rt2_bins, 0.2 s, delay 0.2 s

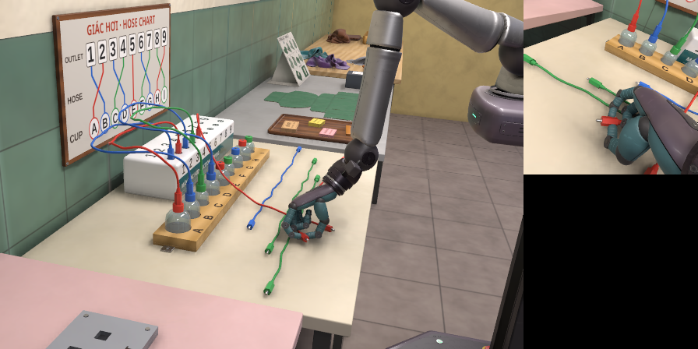R 494 294 1, -6 37 -93, 99 15 0, 0, tips 15 38 105, 23 60 106, 6 44 65, -10 41 58, -21 40 53. Base. Camera 369 1385 566, 19 -92 -35, -97 -23 6

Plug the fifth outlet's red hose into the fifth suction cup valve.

0 128 128 129 128 128 128 255 127 125 130 127 131 130 128 128 128 128 129 127 128 129 127 128 128 128
